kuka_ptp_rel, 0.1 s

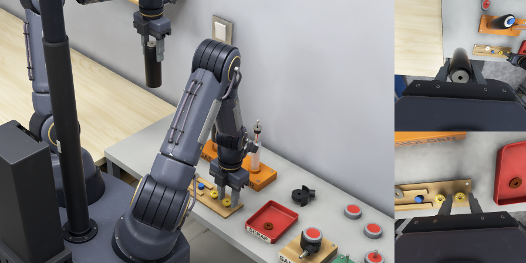R joints -30 49 -23 115 -6 23 20, 401 -114 32, 0 0 -100, 0 -100 0, 39. L joints -14 13 -5 86 -19 85 11, 443 236 353, 0 0 -100, -1 -100 0, 50. Torso joints 540. Base. Camera -648 -991 1240, 59 56 -58, 70 -72 1

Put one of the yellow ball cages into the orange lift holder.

R: PTP_REL {A1 -0.01, A2 0.08, A3 0.01, A4 0.00, A5 0.01, A6 -0.04, A7 0.03}
R: GRIP(0.0)
L: GRIP(39.8)
